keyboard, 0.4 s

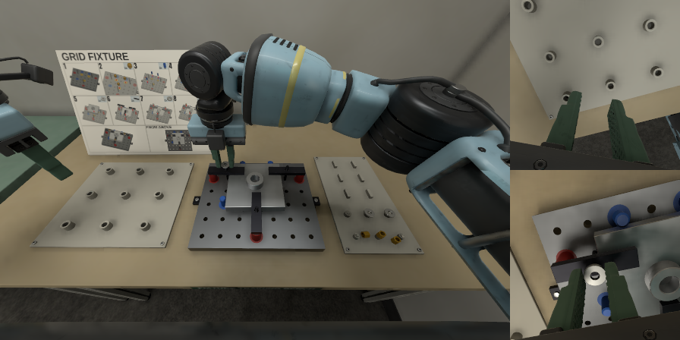R -76 305 302, 0 100 -1, 100 0 -1, 22. L -366 230 212, 0 100 0, 86 0 -50, 29. Base. Head 0 48. Camera 389, 0 74 67, 100 0 0

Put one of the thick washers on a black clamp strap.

R> f13 x10
